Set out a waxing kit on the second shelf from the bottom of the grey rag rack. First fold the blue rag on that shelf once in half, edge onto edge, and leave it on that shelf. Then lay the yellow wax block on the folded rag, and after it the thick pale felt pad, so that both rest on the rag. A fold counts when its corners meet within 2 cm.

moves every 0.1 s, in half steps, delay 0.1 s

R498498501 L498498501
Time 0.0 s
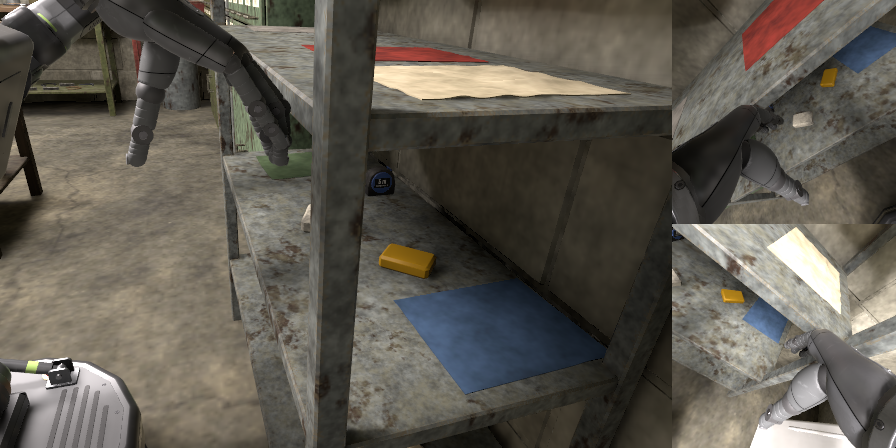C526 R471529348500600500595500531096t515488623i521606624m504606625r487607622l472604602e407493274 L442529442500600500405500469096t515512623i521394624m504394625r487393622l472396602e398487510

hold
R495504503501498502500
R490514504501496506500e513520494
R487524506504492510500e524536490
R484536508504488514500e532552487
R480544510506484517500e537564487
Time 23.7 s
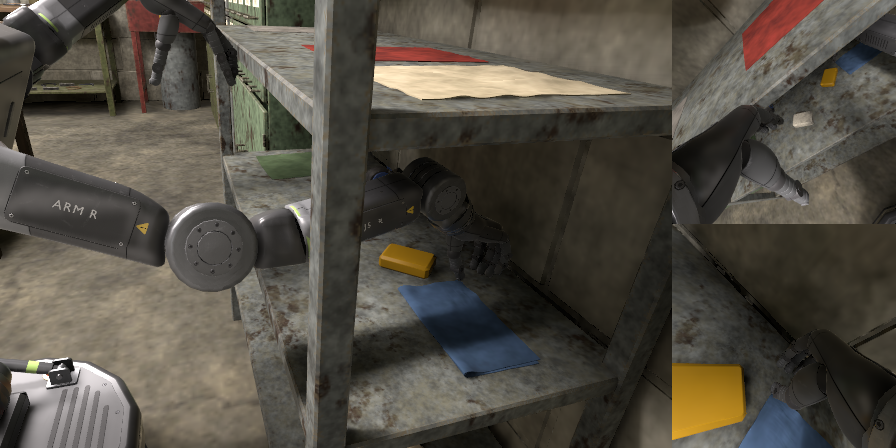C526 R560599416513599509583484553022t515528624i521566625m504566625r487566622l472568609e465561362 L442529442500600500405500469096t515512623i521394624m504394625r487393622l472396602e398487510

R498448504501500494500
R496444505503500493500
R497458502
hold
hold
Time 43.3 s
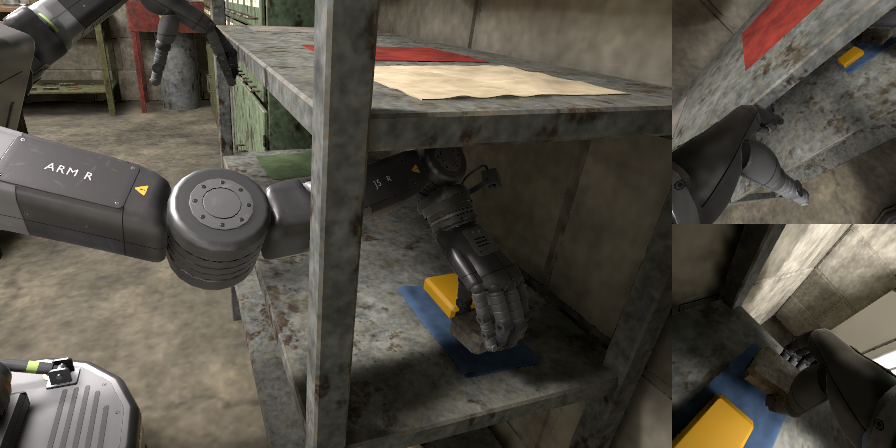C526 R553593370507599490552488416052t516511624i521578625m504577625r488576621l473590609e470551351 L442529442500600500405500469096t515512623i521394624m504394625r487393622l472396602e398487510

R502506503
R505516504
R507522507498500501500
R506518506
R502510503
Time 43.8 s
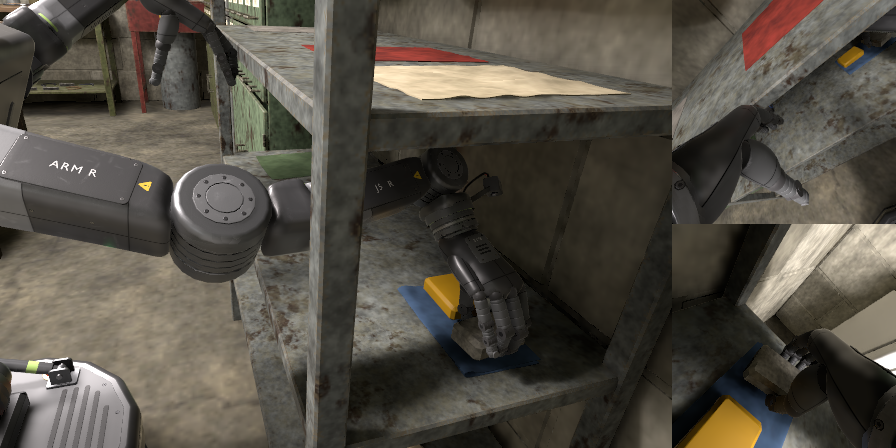C526 R554597371506599489552488416052t516511624i521578625m504577625r488576621l473590609e470550356 L442529442500600500405500469096t515512623i521394624m504394625r487393622l472396602e398487510

hold
hold
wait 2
Rt499509499i500496499m500498499r500499500
Rt500501500i500499500m500499500r500499500
Rt500499500i500501500m500501500r500501500l500501500
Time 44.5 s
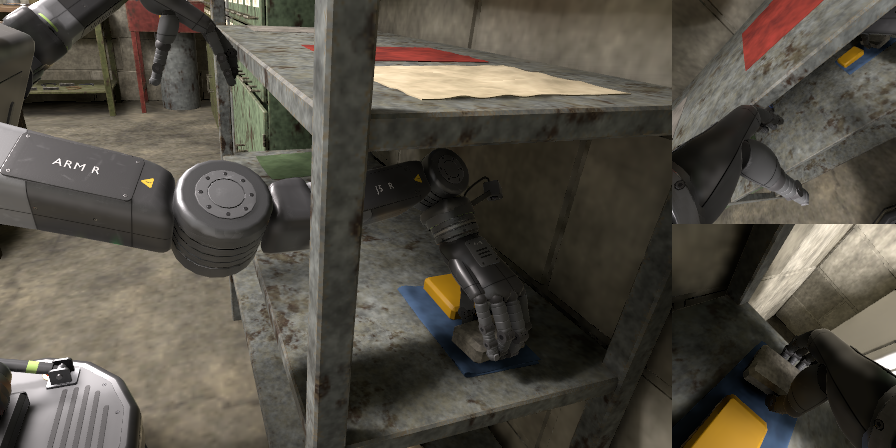C526 R555598371506599489552488416052t516511624i521579625m504578625r488577621l473590609e470551356 L442529442500600500405500469096t515512623i521394624m504394625r487393622l472396602e398487510

Rt500499500i500502500m500502500r500502500l500502499
Rt500499500i500502500m500503500r500503500l500503499
Rt500498500i500503500m500503500r500503500l500504499
Rt500493500i500510500m500510500r500511500l500507497
Rt499493500i500509500l499506497
Rt499497500i500506500l499504498
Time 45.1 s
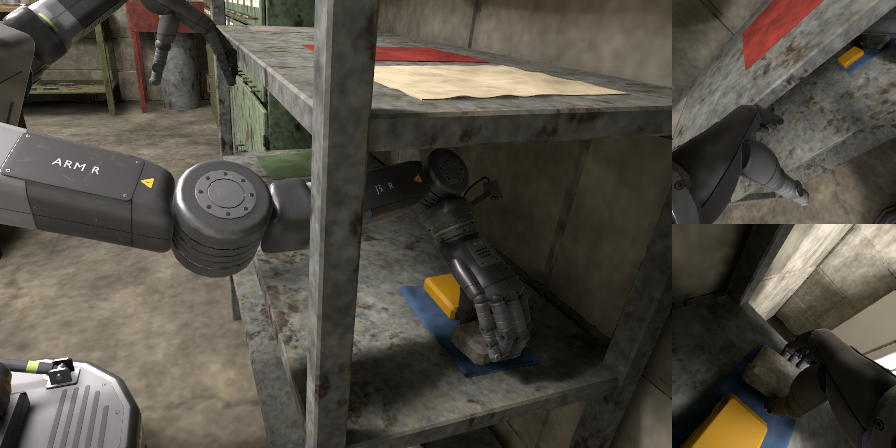C526 R555598371506599489552488416066t516505625i521587625m504585626r488585621l473593608e470551356 L442529442500600500405500469096t515512623i521394624m504394625r487393622l472396602e398487510

Rr500503500l499502499
Rl499501500
Rt500501500l499500500
hold
Rl500499501
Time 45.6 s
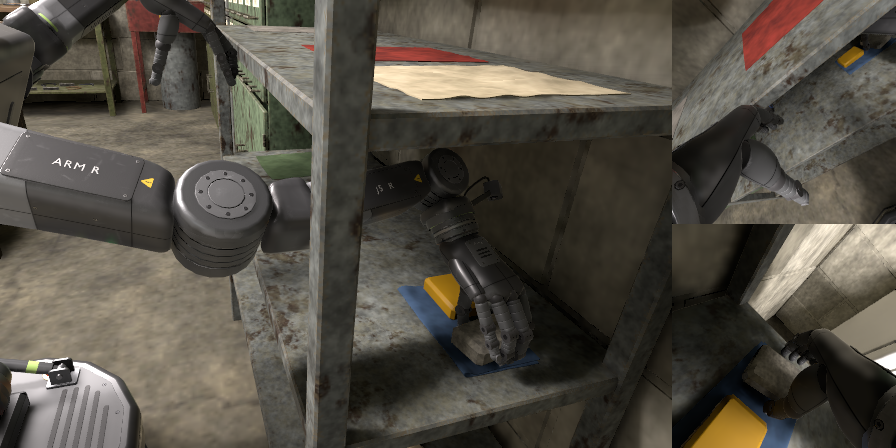C526 R555598371506599489552488416072t515503624i521590625m504590625r488590621l472593608e470551356 L442529442500600500405500469096t515512623i521394624m504394625r487393622l472396602e398487510

hold
R497492499
R497472499499500498500
R495450503496498498500
R480446522495490496500
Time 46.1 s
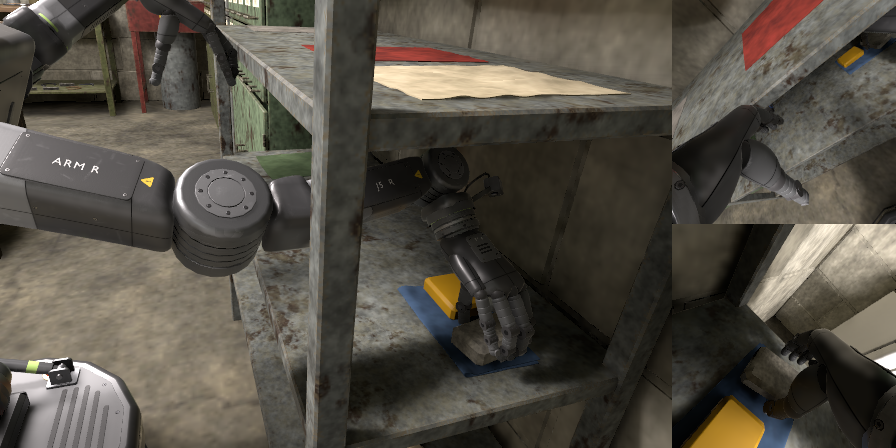C526 R555593372507599488552487416072t515503624i521590625m504590625r488590621l473590609e470549355 L442529442500600500405500469096t515512623i521394624m504394625r487393622l472396602e398487510

R462458545494480494500e502510468
R447478563494470494500e497524464
R439490573497464495500e494526471
R437496577498462497500
R435496578498462497500
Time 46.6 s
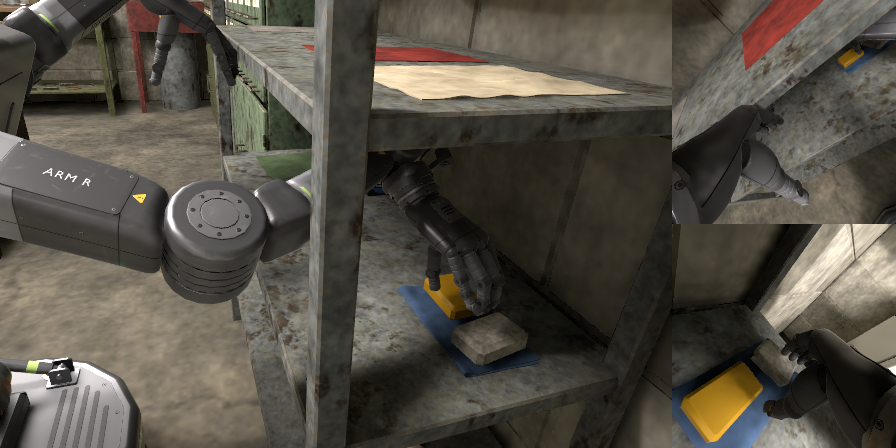C526 R543588386515598487570481431072t515503624i521590625m504590625r488590621l473590609e469554347 L442529442500600500405500469096t515512623i521394624m504394625r487393622l472396602e398486510

R435498578496462498500
R438496578495462496500
R439496576497464495500e497512507
R439496576498464497500e498508508
R442496569498466497500
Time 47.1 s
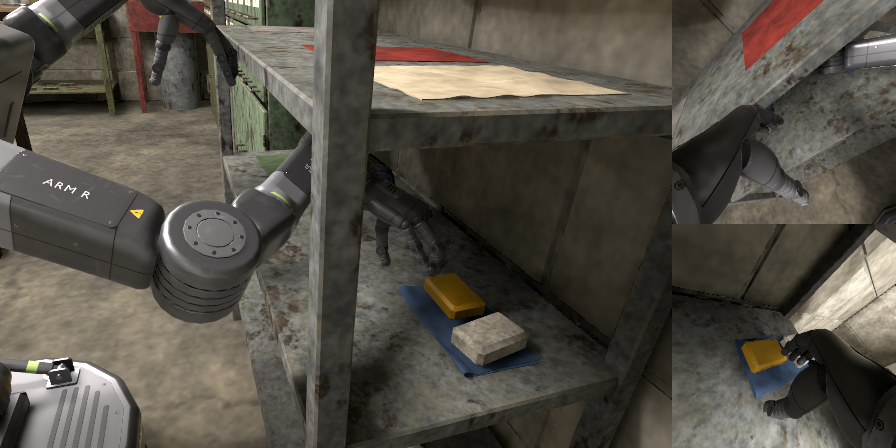C526 R529588405522597490587476457072t515503624i521590625m504590625r488590621l473590609e468558347 L442530442500600500405500469096t515512623i521394624m504394625r487393622l472396602e398487510

R451496558498472497500
R468498536499482498500
hold
hold
hold
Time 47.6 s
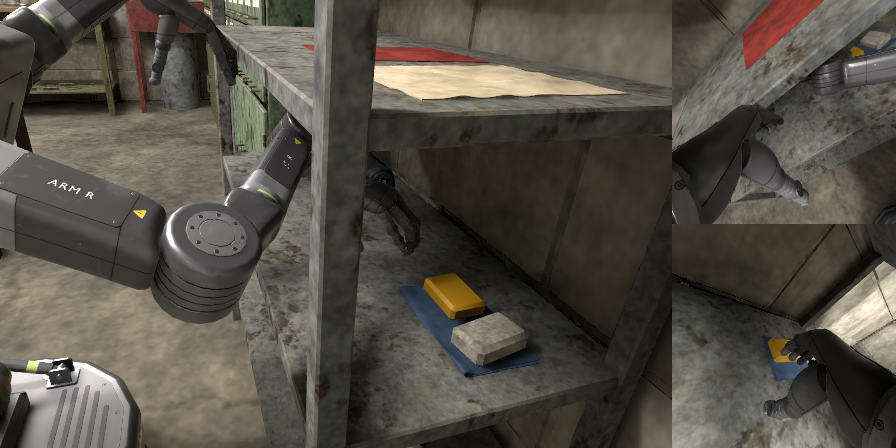C526 R522587414524597492592474470072t515503624i521590625m504590625r488590621l473590609e467559349 L442529442500600500405500469096t515512623i521394624m504394625r487393622l472396602e398487510

hold
R467496499500488496500
R433496502499476491500
R405498502499468487500e491518451
R401496503500466486500e491514456
R401498503499466487500e491512459
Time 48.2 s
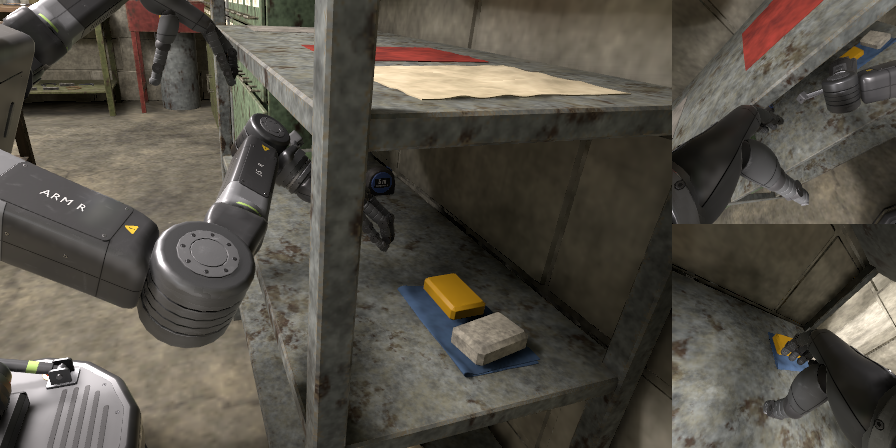C526 R507587415533594497593467487072t515503624i521590625m504590625r488590621l473590609e466562341 L442529442500600500405500469096t515512623i521394624m504394625r487393622l472396602e398487510

R401498503499466487500e491514466
R409498502499468487500e492510472
R421498502498472489500
R451496500499484494500
hold
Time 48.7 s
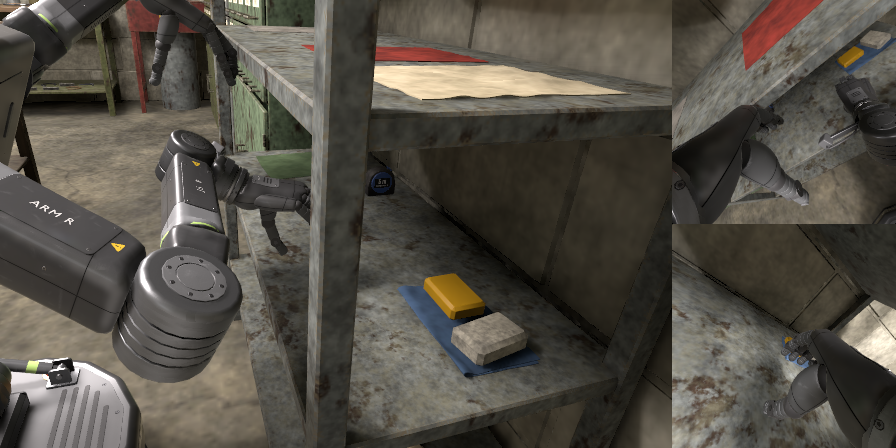C526 R488587416542591505590458510072t515503624i521590625m504590625r488590621l473590609e464565335 L442529442500600500405500469096t515512623i521394624m504394625r487393622l472396602e398487510

hold
hold
hold
hold
hold
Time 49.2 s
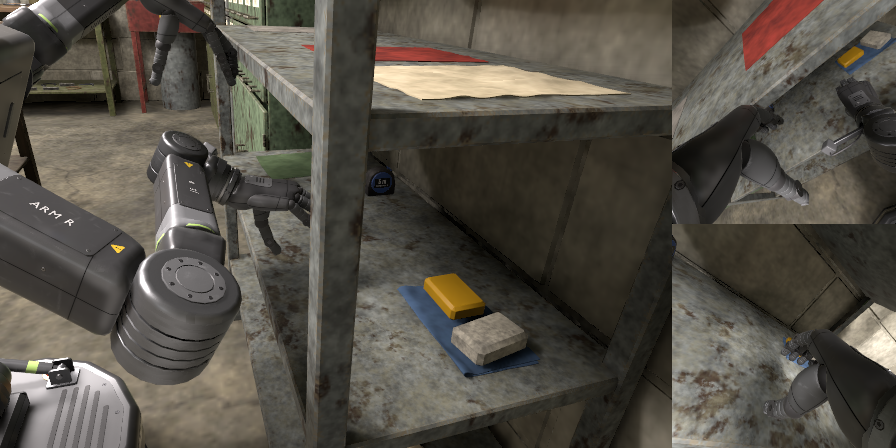C526 R487587416542591505590458510072t515503624i521590625m504590625r488590621l473590609e464565335 L442529442500600500405500469096t515512623i521394624m504394625r487393622l472396602e398487510

hold
hold
hold
hold
hold
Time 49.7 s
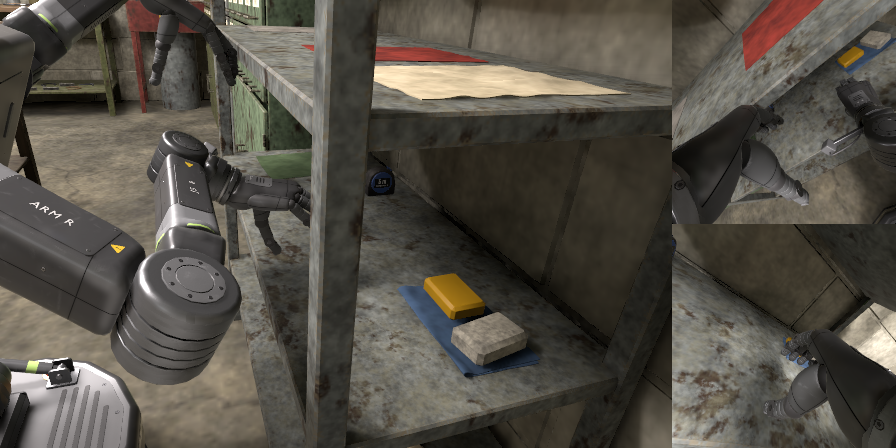C526 R488587416542591505590458510072t515503624i521590625m504590625r488590621l473590609e464565335 L442529442500600500405500469096t515512623i521394624m504394625r487393622l472396602e398487510

done
